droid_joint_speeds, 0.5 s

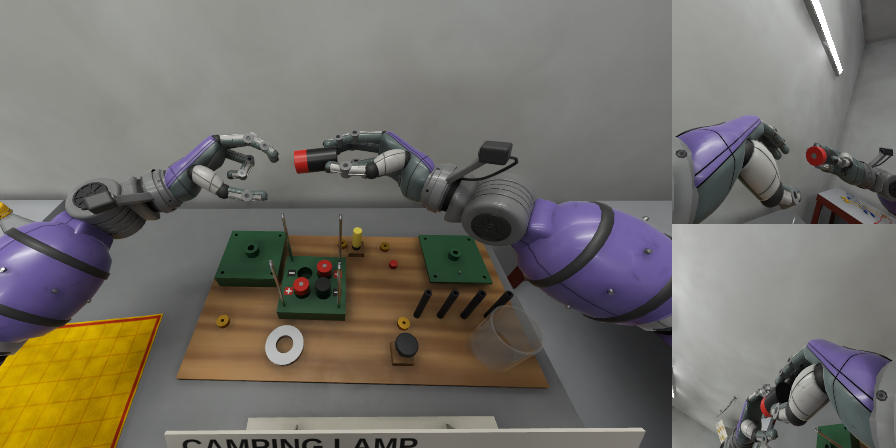R joints 70 51 -52 120 61 -12 91, 502 3 1077, -5 100 -3, 100 5 3, 25, tips 14 25 124, 24 64 126, 6 66 125, -10 43 56. L joints 50 49 -22 102 137 -39 -24, 511 113 1039, -6 -96 -28, -82 21 -54, 50, tips 15 -14 124, 24 -79 125, 6 -79 125, -10 -40 66. Torso joints 407. Base. Head 0 47. Camera 174 0 1287, 68 0 -73, 0 -100 0

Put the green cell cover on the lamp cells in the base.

[0.84, -0.01, -0.62, -0.20, 0.91, -0.49, -1.37, 0.89, 0.002, 0.001, -0.001, 0.000, -0.002, -0.001, 0.000, 0.000, 0.000, 0.000, 0.000, 0.000, 0.55, 0.11, -0.47, -0.36, -0.70, -0.53, -0.21, 0.48, 0.000, 0.000, 0.000, 0.000, 0.000, 0.000, 0.000, 0.000, 0.000, 0.000, 0.000, 0.000, -0.001, 0.000, 0.000, 0.000, 0.00, 0.00]
